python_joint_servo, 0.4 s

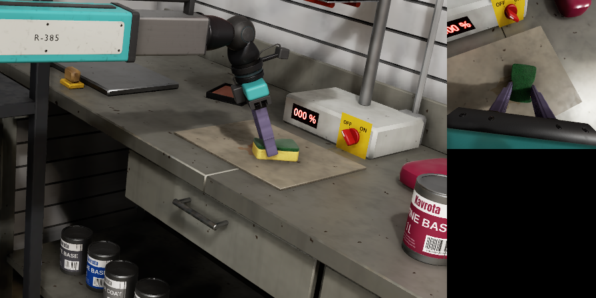R joints 7 89 144 -10 -68 27, 798 -129 910, 33 -20 -92, -52 -85 -1, 48. Torso joints 652. Camera -360 -1209 1464, 65 68 -34, 75 -65 12
arm.servo_j([0.115, 1.549, 0.144, -0.170, -1.191, 0.473])
arm.gripper.move(0.048)
torso.move(0.652)

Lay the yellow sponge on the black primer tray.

arm.servo_j([0.028, 1.548, 0.144, -0.205, -1.207, 0.567])
arm.gripper.move(0.045)
